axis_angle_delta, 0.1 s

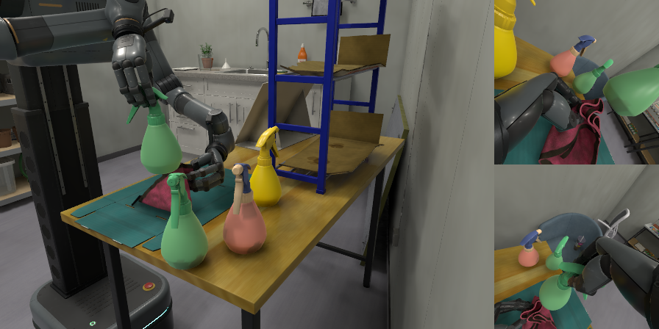R 535 -77 300, 14 15 -98, 63 -78 -3, 11, tips 16 29 124, 24 57 126, 6 55 124, -13 50 120. L 535 18 88, -18 -96 -19, -97 15 17, 2, tips 14 -29 123, 23 -47 124, 6 -48 125, -12 -45 119. Base. Camera 1148 -535 413, -58 75 -34, 79 61 -1

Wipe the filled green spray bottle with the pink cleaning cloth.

right position: 0.4 0.4 1.8; rotation: -0.20 0.03 0.98 7.1; gripper: 0.0; thumb: 0.5 3.7 -1.6; index: -0.2 -2.3 -1.0; middle: 0.0 -0.8 -0.4; ring: 0.0 -0.5 -0.2
left position: 0.0 0.0 0.0; gripper: 0.0; thumb: 0.5 -1.7 -0.5; index: -0.1 0.9 -0.4; middle: 0.0 0.6 -0.3; ring: 0.0 0.0 0.0
base: 0.0 0.0 0.0
